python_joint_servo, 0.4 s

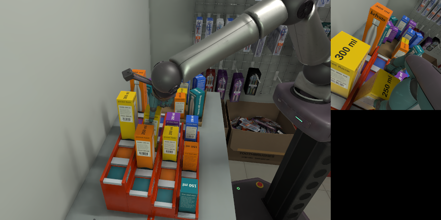R joints -15 50 -7 65 -33 77 134, 655 -8 269, 20 -7 -98, -32 -95 0, 47, tips 15 14 124, 23 76 125, 6 76 125, -10 42 56, -22 42 51. Torso joints 799. Base. Camera 731 596 721, -16 -80 -59, -98 18 1
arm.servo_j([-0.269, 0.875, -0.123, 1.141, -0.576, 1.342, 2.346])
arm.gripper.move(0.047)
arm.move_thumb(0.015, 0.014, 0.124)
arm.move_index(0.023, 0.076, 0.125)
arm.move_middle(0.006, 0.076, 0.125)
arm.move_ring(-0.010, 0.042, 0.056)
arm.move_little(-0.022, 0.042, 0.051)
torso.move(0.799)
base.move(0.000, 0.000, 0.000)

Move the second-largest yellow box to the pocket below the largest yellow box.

arm.servo_j([-0.272, 0.874, -0.123, 1.166, -0.570, 1.331, 2.359])
arm.gripper.move(0.032)
arm.move_thumb(0.017, 0.032, 0.122)
arm.move_index(0.022, 0.065, 0.123)
arm.move_middle(0.006, 0.067, 0.123)
arm.move_ring(-0.011, 0.042, 0.057)
arm.move_little(-0.021, 0.042, 0.051)
